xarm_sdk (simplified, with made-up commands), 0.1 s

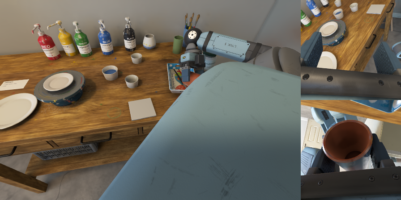R 225 -563 112, -39 57 -73, -56 -77 -30, 61. L 612 89 264, -18 -96 -21, -87 26 -43, 94. Camera 112 -66 497, 38 -56 -74, -83 -56 0
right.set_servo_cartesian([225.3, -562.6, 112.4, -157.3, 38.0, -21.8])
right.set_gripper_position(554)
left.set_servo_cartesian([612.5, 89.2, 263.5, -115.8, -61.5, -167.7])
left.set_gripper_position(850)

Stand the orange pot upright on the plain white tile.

right.set_servo_cartesian([235.8, -549.8, 120.7, -153.9, 29.7, -17.3])
right.set_gripper_position(507)
left.set_servo_cartesian([612.2, 89.4, 263.7, -115.7, -61.5, -167.7])
